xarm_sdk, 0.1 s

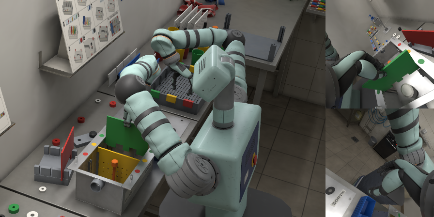R 281 -331 251, 0 0 -100, -100 8 0, 48, tips 13 9 105, 20 70 106, 6 70 106. L 378 -63 221, 3 4 -100, 7 -100 -4, 1, tips 13 -32 105, 21 -45 106, 5 -46 105. Base. Camera -190 1382 1256, 25 -81 -53, -93 -36 11
right.set_servo_cartesian([280.6, -331.2, 251.5, -180.0, 0.1, -94.8])
right.set_gripper_position(510)
right.move_thumb(12.7, 8.7, 104.8)
right.move_index(20.0, 69.5, 105.7)
right.move_middle(5.7, 69.9, 105.6)
left.set_servo_cartesian([377.6, -63.4, 221.3, -177.9, -1.9, 4.1])
left.set_gripper_position(8)
left.move_thumb(13.1, -32.1, 104.8)
left.move_index(21.3, -44.9, 106.4)
left.move_middle(5.5, -46.0, 105.2)
base.move(0.0, 0.0, 0.0)

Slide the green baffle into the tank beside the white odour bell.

right.set_servo_cartesian([280.5, -331.2, 251.5, -180.0, 0.1, -94.8])
right.set_gripper_position(514)
right.move_thumb(12.8, 8.5, 104.8)
right.move_index(19.8, 69.4, 105.7)
right.move_middle(5.6, 70.0, 105.5)
left.set_servo_cartesian([377.2, -63.4, 218.0, -177.9, -1.9, 4.1])
left.set_gripper_position(3)
left.move_thumb(14.7, -42.0, 101.5)
left.move_index(19.7, -39.6, 105.0)
left.move_middle(5.0, -41.4, 103.1)
